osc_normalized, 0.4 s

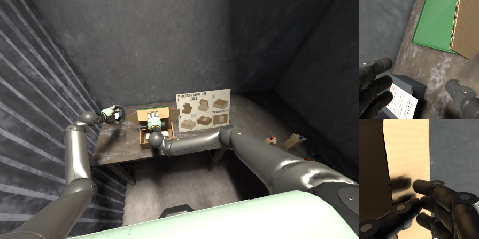R 678 65 233, 96 8 -27, 27 2 96, 0, tips 0 -5 142, 23 2 146, 0 8 148, -23 2 146. L 759 296 196, 70 -30 -65, -71 -25 -66, 63, tips 0 41 144, 23 -39 147, 0 -40 146, -23 -39 146. Base. Camera 133 -11 794, 65 -11 -75, -17 -99 0

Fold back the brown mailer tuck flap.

[0.068, -0.003, -0.125, 0.006, -0.089, -0.001, 1.00, 0.000, 0.063, -0.032, 0.000, -0.035, -0.015, 0.000, -0.034, -0.017, 0.000, -0.035, -0.015, 0.000, 0.000, 0.000, 0.000, 0.000, 0.000, -0.01, 0.000, 0.000, 0.000, 0.000, 0.000, 0.000, 0.000, 0.000, 0.000, 0.000, 0.000, 0.000, 0.000, 0.000, 0.000]
